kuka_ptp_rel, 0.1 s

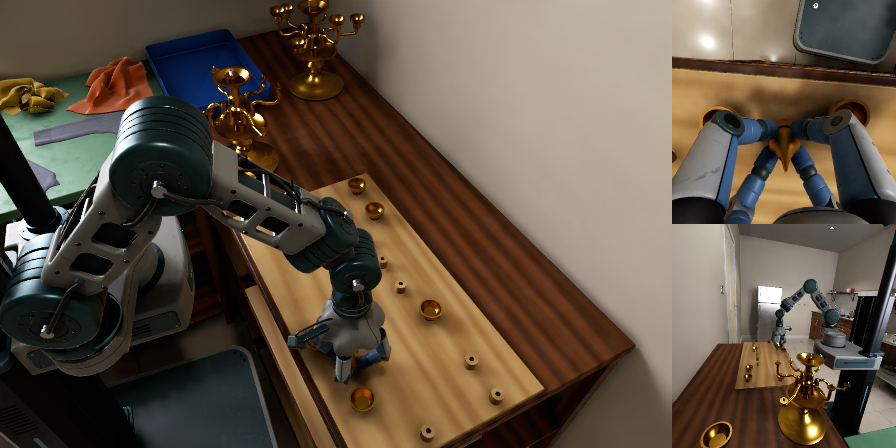R joints 102 -90 35 108 0 37 -68, 397 -241 49, 0 0 -100, 56 83 0, 25, tips 0 -21 156, 22 0 156, 0 22 157, -21 0 157. Torso joints 591. Base. Camera 223 -656 853, 24 65 -72, 94 -35 -1

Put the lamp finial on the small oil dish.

PTP_REL {A1 -0.11, A2 -0.35, A3 -1.05, A4 0.40, A5 -0.02, A6 0.66, A7 -0.27}
GRIP(10.2)
SET_thumb({thumb_x 0.0, thumb_y -2.2, thumb_z 1.7})
SET_index({index_x 2.8, index_y 0.0, index_z 2.4})
SET_middle({middle_x 0.0, middle_y 2.3, middle_z 3.0})
SET_ring({ring_x -2.3, ring_y 0.0, ring_z 2.4})
